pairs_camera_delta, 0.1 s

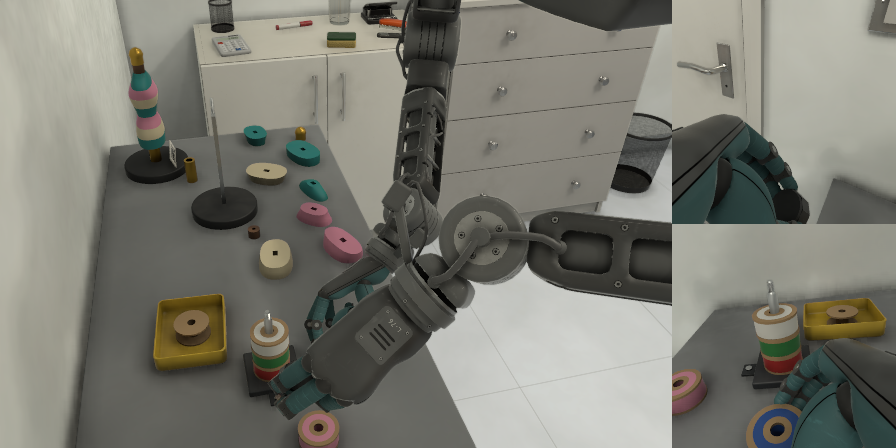R 12 182 912, -1 100 -9, -100 -1 1, 47, tips 15 14 124, 24 76 125, 6 76 125, -10 41 61. L -36 147 593, -50 47 73, 54 -48 69, 25, tips 15 -26 124, 23 -65 125, 7 -67 125, -11 -43 56. Base. Camera 702, 0 -81 -58

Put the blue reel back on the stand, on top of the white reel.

R: position x=+0 y=+0 z=+0 grip=-15 thumb thumb_x=+1 thumb_y=+18 thumb_z=-3 index index_x=-1 index_y=-10 index_z=-2 middle middle_x=+0 middle_y=-9 middle_z=-3 ring ring_x=+0 ring_y=+1 ring_z=-3 | L: position x=+0 y=+0 z=+0 grip=-15 thumb thumb_x=+4 thumb_y=-28 thumb_z=-10 index index_x=-1 index_y=+14 index_z=-4 middle middle_x=-1 middle_y=+13 middle_z=-5 ring ring_x=+0 ring_y=+0 ring_z=+0 | base forward=+0 left=+0 turn_left=+0.0
